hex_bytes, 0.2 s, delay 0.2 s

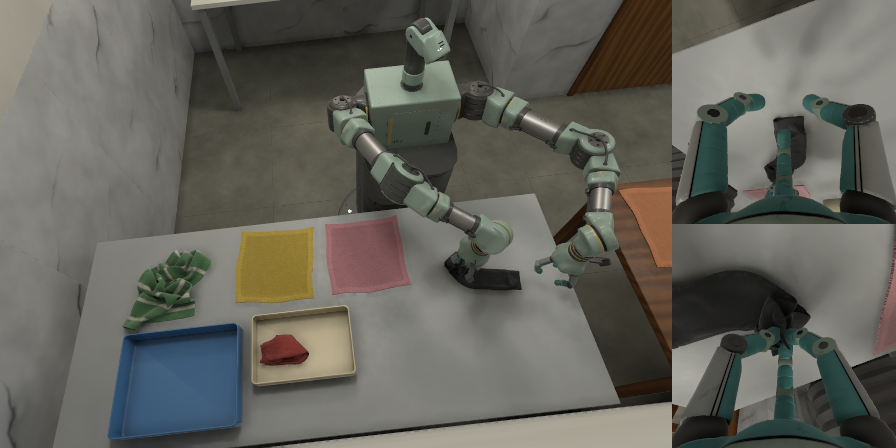R 337 1171 493, -12 98 14, -64 -19 74, 1, tips 0 -11 146, 5 4 147, -5 5 146. L 595 1147 437, -5 100 1, 34 3 -94, 50, tips 0 33 146, 29 -16 146, -29 -16 147. Base. Camera 2029, -5 88 48, 100 5 0

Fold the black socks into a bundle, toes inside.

7F97BC860800800800C5B800800800800800800800800800800800800800800800A61800800800800800800800800800800800800
